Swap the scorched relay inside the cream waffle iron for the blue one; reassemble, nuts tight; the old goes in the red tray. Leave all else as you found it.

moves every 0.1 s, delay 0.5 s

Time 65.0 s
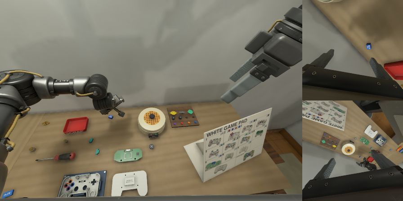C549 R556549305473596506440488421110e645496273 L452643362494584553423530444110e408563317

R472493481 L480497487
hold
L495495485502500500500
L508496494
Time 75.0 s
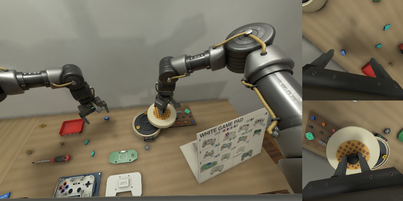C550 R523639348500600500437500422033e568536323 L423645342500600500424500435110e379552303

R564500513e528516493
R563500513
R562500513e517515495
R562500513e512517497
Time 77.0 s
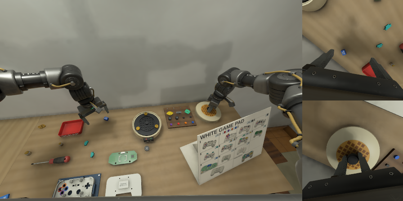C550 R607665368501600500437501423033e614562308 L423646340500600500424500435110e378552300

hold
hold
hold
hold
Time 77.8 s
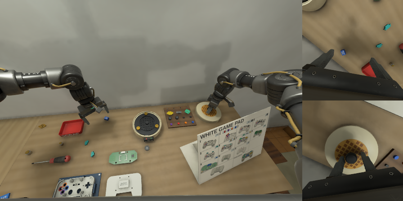C550 R606666368500600500437500422050e613562308 L423646341500600500424500435110e379552300

R499495500 L507504505499509500460
R501484499 L517504507499520500460
R502471497 L528504506500532501460
R502467494 L535503505501540501460
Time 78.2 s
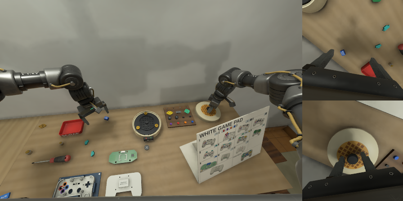C549 R607664370500600501437501423050e614562312 L423645342500600501424501435110e378552304

R501469493 L539503504501546500460
R501476491 L541503504500549500461e549499526
R497487487 L542503504500551501500e554497527
L544502506501552501500
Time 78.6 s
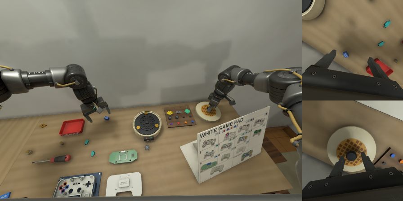C550 R606661369501600500437500422050e614560311 L427646343500600499414500450090e381552305

L542505510500551500500
R496506497 L540507512499551500500
L541508513499551500500
R501503498 L543506511500551500500
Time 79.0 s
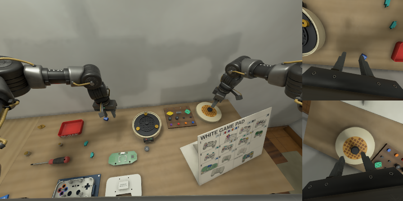C550 R608649368501600502435502424050e619552306 L443648345500600499401500512033e393551310

L544505507501552500500
L543502504501552500500
L542502503501551500500
L540504506500550500500
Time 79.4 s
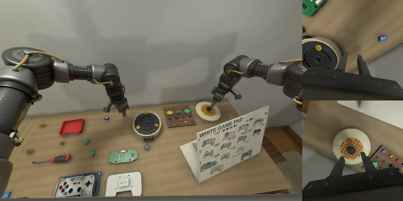C550 R606648369500600500437500422050e617552309 L459649351499600500433499574030e411549320

L537506508499547500500
R498504499 L531506509499542500500
L524505507500533500500
R501502497 L518504503500523500500
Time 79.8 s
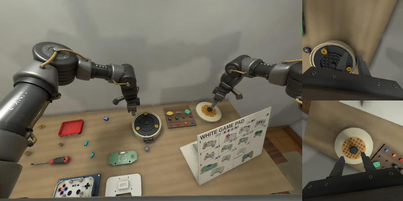C550 R607648368501600501436501423050e618551307 L476651354499600501497499600030e429547321

L510502497500512500500
hold
hold
hold
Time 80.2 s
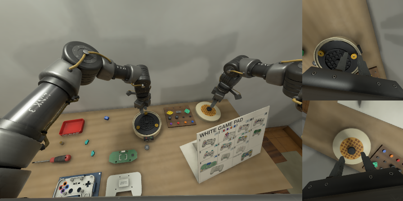C550 R606649369500600500437500422050e617552309 L491653359500600500556500583030e449547322

hold
hold
hold
hold
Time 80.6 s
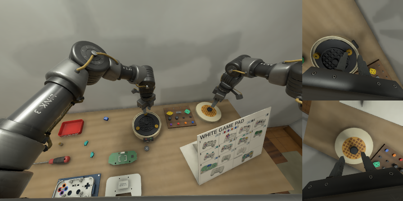C550 R607648368501600501436501423050e618551307 L495653358500600500569500573030e454546319

hold
hold
hold
hold
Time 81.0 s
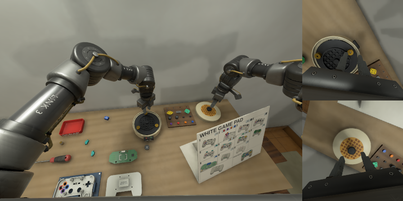C550 R606649369500600500437500422050e617552309 L495653360500600500568500573030e455547320

hold
R499505500 L497504501
R501504499 L499503500
hold
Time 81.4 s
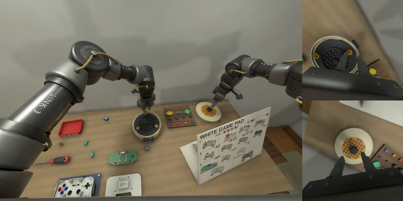C550 R607648368501600501436501423050e618551307 L495653359500600501568500573030e454546320

R501499491
hold
hold
hold
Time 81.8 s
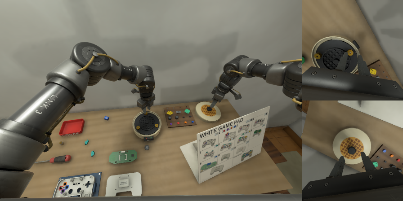C550 R606649368500600500437500422050e617552308 L495654359500600500568500573030e455547320

hold
R499504500 L498503501
R501503498 L499502499
hold
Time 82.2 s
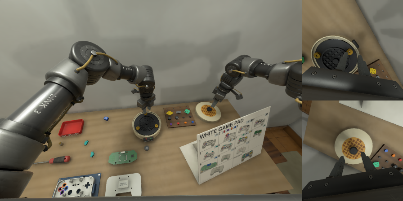C550 R607648369500600501436501423050e618551308 L495653359500600501568499573030e454546321

hold
hold
hold
hold
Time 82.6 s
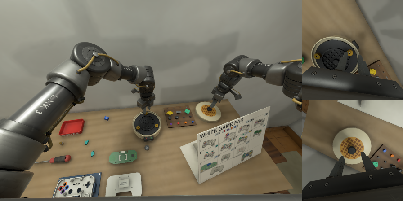C550 R606649368500600500437500422050e617552307 L495654359500600500568500573030e455547319

R497504499 L497504501
hold
R501502497 L500502498
hold
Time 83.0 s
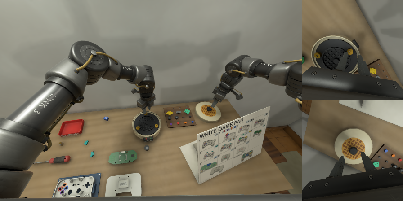C550 R607648369500600501436501423050e618551308 L495653359500600501568499573030e454546321

hold
R497499487
R495502489 L496501493 B502500500
R495504492 L496504494 B505500500
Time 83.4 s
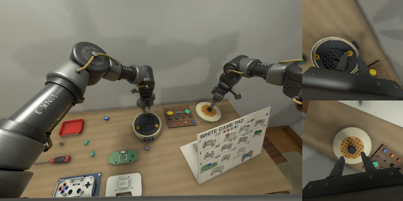C550 R606649368500600500437500422050e617552307 L495654359500600500568500573030e454547318

R497504494 L496505494 B508500498
R499504490 L498504492e502512500 B511500495
R502503484e494502504 L501501486 B513500493
R503500479 L501500480 B515500492
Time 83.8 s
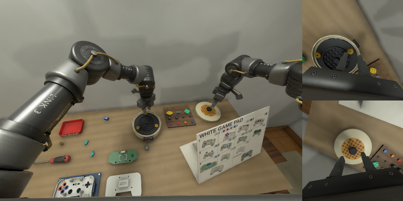C549 R607648369500600501437501423050e618551309 L495653359500600501568499573030e454546321

R501497475 L499498475 B515500491
R497496476 L497497475 B515500492
R495500481499499500500 L495500481 B513500493
R495503491 L494503488500499500500 B512500494
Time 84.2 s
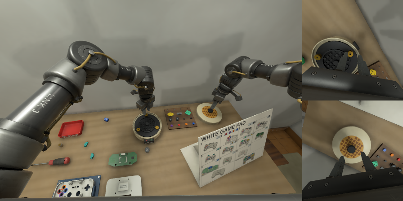C550 R606649364500600500437500422050e620551304 L494653355500600500568500573030e453546318

R495505495499499499500 L494505492 B510500495
R495503496 L495503492 B508500497
R496500494500499500500 L496500491500499501500 B505500498
R497497492 L496497490
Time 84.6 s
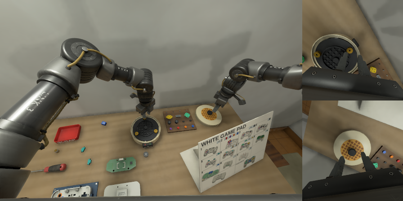C550 R605648359500600501437501422050e625549302 L494652349500600501568499573030e449545321

R497496492 L496497491
R496499495500499500500 L495499494500499500500
R496502501
R497504505 L496505503499499500500
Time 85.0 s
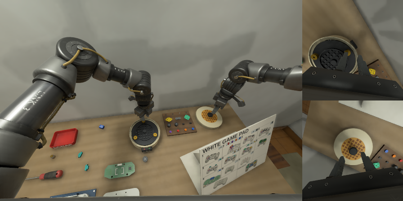C550 R604649354501600500438500422050e627549297 L492654343500600500568500574030e446544316

hold
L500502499
R502500491 L502499494
R503497489
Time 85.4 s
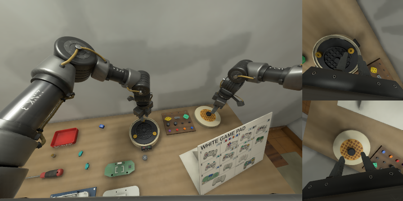C549 R602648357500600501439501421050e626549303 L491652345500600501567499574030e445544323

R502498491 L501498493
R499500497 L499500498500500500500
hold
hold
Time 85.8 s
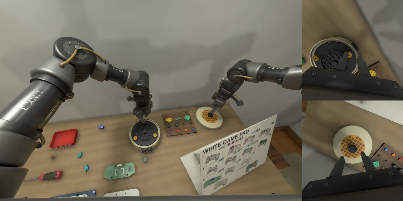C550 R602649355500600500439500421050e626549298 L491654343500600500566500575030e445544317

L499502499
hold
R501497491501500500500
hold
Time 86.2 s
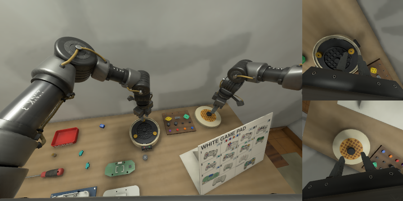C550 R602648357500600501439501421050e626549303 L491652346500600501567499575030e445544322

hold
hold
hold
hold
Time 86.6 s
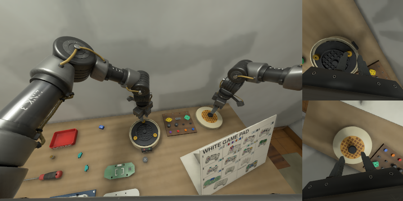C550 R602649355500600500439500421050e626549298 L491653343500600500567500575030e444544318

hold
hold
hold
hold
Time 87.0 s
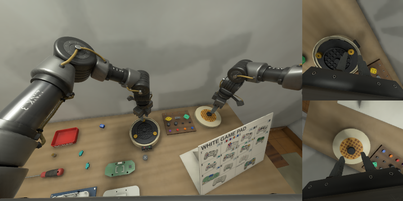C550 R602648357500600501439501421050e626549302 L491653345500600501567499575030e445544322

hold
hold
hold
hold
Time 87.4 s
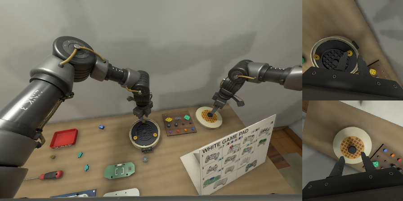C550 R602648355500600501439501421050e627549299 L491653343500600501567499575030e444544319

hold
R492494487500495500500
R482493486500488500500
R471493487500481499500
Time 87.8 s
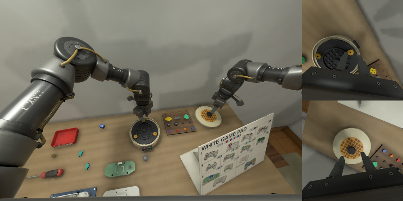C550 R602648357500600501439501421050e626549301 L491653345500600501567499575030e445544320

R464494488499477499500
R457492485499472499500
R455489480499470500500
R457488477499471500500e471492519
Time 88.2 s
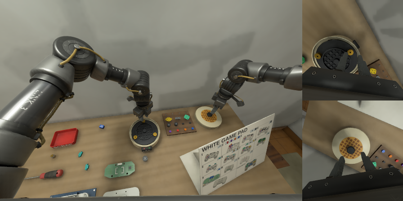C550 R600647355500600501443501418050e626549301 L491652344500600501567499575030e444544321

R464488477499475500500e468493520
R472490481500481500500e470495518
R479494488500486500500
R489500497499493500500
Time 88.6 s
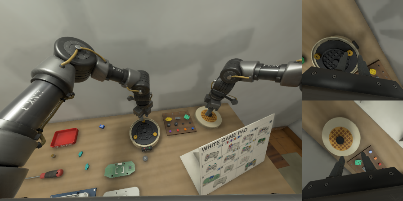C550 R586644349501600500473501404050e623546302 L491653344500600500567500575030e445544319

hold
hold
hold
hold
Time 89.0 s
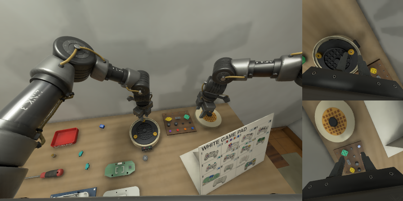C550 R572639345500600501505501400050e617541309 L491652345500600501567499575030e445544322

R500497492
hold
hold
R501503502 B501500501
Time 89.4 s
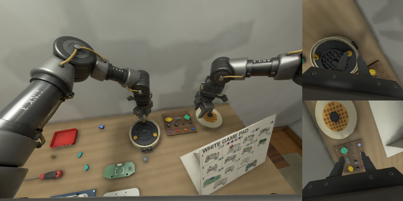C550 R570640342500600499510499400050e615540305 L491653343500600500567500575030e445543318

L498503501 B501500503
R502501497 L497501498500499500500 B501500504
R502500493 L495499494 B500500506
R504497490501501500500 L495497492 B500500508
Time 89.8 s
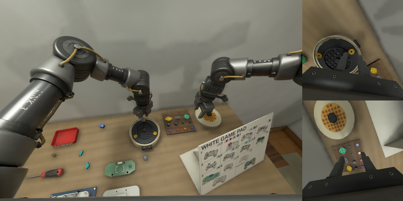C549 R570639344500600500509500400050e616540310 L491652346500600501567499575030e445544323

R505498491500502500500 L494499493 B499500511
R506501495 L494502498500499500500 B500500512
R508503498499502499500 L495504501499498500500 B500500514
R510503497500502499500 L495503502 B500500515
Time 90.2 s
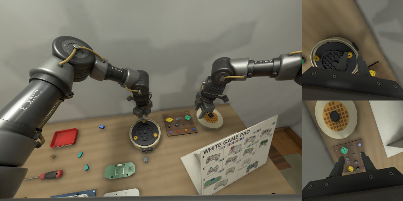C550 R571640342500600499509499400050e616540304 L490653343500600500566500575030e444543318

R512502493500503500500 L496502499 B500500517
R514500486500503500500 L496499494501499501500 B500500518
R515497483501504500500 L496497491 B500500520
R516498484500504500500 L496498493 B500500520
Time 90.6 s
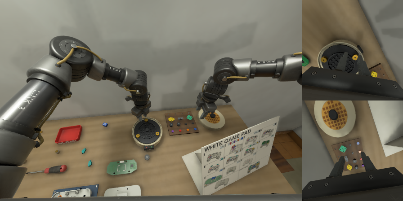C550 R573639343500600500508500400050e618540307 L488652345501600501566499576030e443544323

R517500488500504500500 L496501497 B500500522
R518503491499504499500 L497503502499499500500 B500500523
R519504490499504499500 L497504502 B500500524
R519502487500504500500 L497502500 B500500524
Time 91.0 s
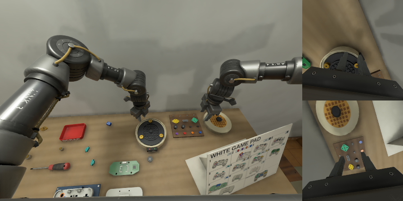C550 R578639338500600500504500400050e623540300 L487653343500600501564499577030e441543319

R520500482500505500500 B500500524
R521498477500505500500 L498498492 B500500525
R521497476500505500500 L498498491 B500500526
R521499479500505500500e505501495 L497500495 B499500526
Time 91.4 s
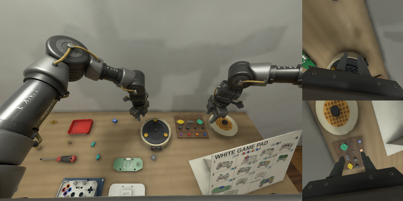C550 R585639335500600500498500400050e629541298 L486652345500600501564499577030e441543322

R521501484500506499500 L498502500500499500500 B499500526
R521503486499506499500 B500500526
R521503484499505499500 B500500526
R520501481500505500500 L500502499 B500500524
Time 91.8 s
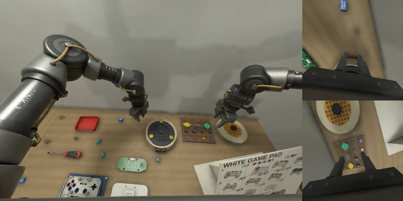C550 R593639327500600500492500400050e637542288 L485652343500600501564499577030e440543320

R521500475500505500500 L501500495 B499500523
R521498472501506500500 L502497492 B499500522
R520498472501506500500 L502498492 B498500521
R518499477500505500500 L501500495500501501500 B499500521
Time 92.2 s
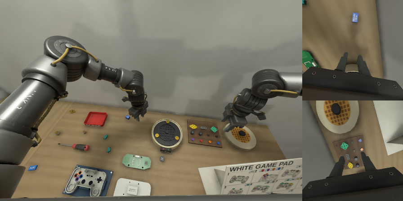C550 R601640322500600500484500401050e643542282 L485653344501600501563499578030e440544322

R517501483499504500500 B500500522
R514503491499504499500 L499504506499500500500 B501500522
R513504492499504499500 L499506508 B501500519
R512502487499504500500 L501503502 B501500518
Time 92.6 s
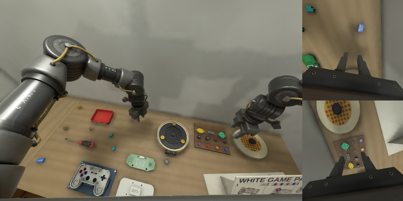C550 R610640312500600500476500403050e651544269 L485653343501600501563499577030e439543320

R513499480500504500500 L502499496 B501500517
R512498477501504500500 L503497492501501500500 B500500515
R511498479501503500500 L503498494 B500500513
R510500485500503500500 L504500498500501500500 B500500511
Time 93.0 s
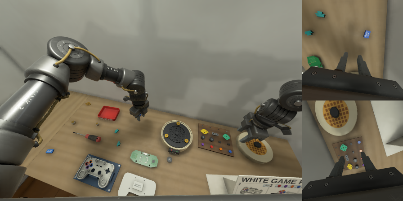C549 R616640309500600500471500404050e654546264 L486653346500600501564499577030e441544324

R509501491499503500500 L504503502 B500500510
R507502494499503500500 L503504503500501500500 B500500508
R505501492 L503502500500501500500 B500500506
R504500489500502499500 L503499496 B500500504
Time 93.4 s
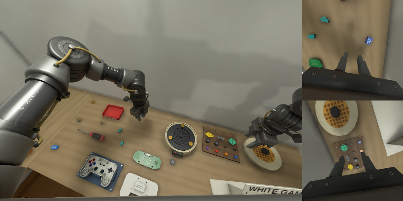C549 R621639302500600500465500406050e658549255 L487653346501600501564499577030e441544323

R504499489 L504498495500501500500
R502499494 L504499496
R501500501 L503501499500501501500 B498500500
R500502506 L502503501 B496500501
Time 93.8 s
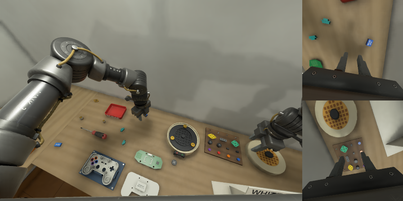C550 R624640298500600500462500408050e659550248 L488653346501600501565499576030e442544321

R500501506 B493500501
R499499504 B491500501
R499498504 B489500501
R500499506e492489530 L499498494 B488500500
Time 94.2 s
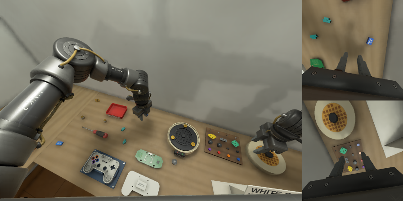C549 R625639297501600500461500408050e659551249 L490652347501600501566499575030e444545324

R500500511 B486500501
R500500514 B484500501
R499500515 B483500501
R499500513 B482500500
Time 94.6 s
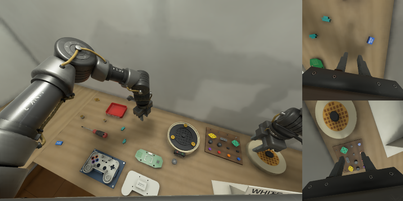C550 R625640298501600499461500408050e659551247 L491653345500600500566500575030e445544321

R500499514 L500500497 B482500498
R502500514 L501501497500501500500 B482501497
R502500514500501500500 L502501498 B483501497
R501500514 L501501498500500500500 B484501499
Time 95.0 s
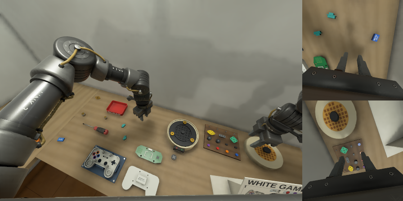C550 R625640303501600500461500408050e658548252 L491653345500600501566499575030e444544321

R498500516500500500500 L498501498 B486500502
R496499517 L495501498500499500500 B486500502
R496500517500499500500 B487500501
R499501514 L499502500 B488500500
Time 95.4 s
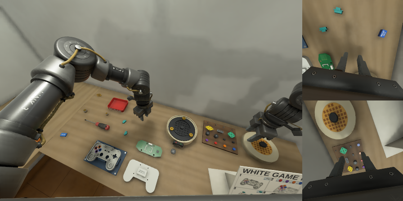C550 R626639310501600500461500408050e656547259 L491653345500600501567499574030e445544322

R503501510 L502501500 B490500500
R502501508 B491500499
R500501506 B492500499
R499500503 B493500499
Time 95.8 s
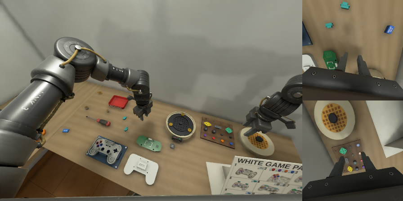C549 R625639318500600500460500408050e654546267 L491652347500600501567499575030e445544324

R498499501 B494500500
R495498500
R492498500 B498500500
R490498500 B499500498
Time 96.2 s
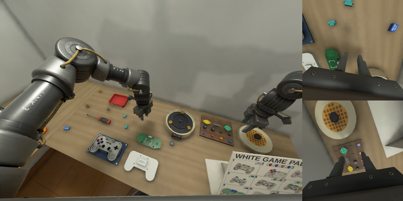C550 R625640323500600499461499408050e651545270 L491653347500600501566499575030e444544323

R490498501 L495502499 B499500496
R492498501500499500500 L498502499500501500500 B499500493
R494499500 L502501498 B500500491
R495500500500499500500 L504501497500502500500 B500500489
